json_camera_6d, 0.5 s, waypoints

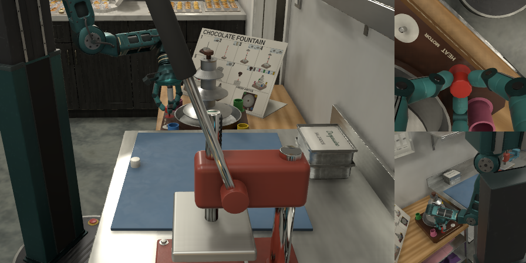R -101 -85 1567, 0 90 43, -22 -42 88, 20, tips 0 -18 152, 17 10 152, -16 9 152. Base. Camera 1458, 0 -90 -43
{"arm": {"position": [-0.101, -0.085, 1.567], "rotation": [-0.976, 0.091, -0.197, -0.217, -0.419, 0.882], "gripper": 0.020, "thumb": [0.000, -0.018, 0.152], "index": [0.017, 0.010, 0.152], "middle": [-0.016, 0.009, 0.152]}, "base": [0.000, 0.000, 0.000]}

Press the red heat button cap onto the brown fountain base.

{"arm": {"position": [-0.099, -0.073, 1.572], "rotation": [-0.976, 0.092, -0.196, -0.217, -0.420, 0.881], "gripper": 0.005, "thumb": [0.000, -0.011, 0.150], "index": [0.010, 0.003, 0.149], "middle": [-0.009, 0.004, 0.149]}, "base": [0.000, 0.000, 0.000]}
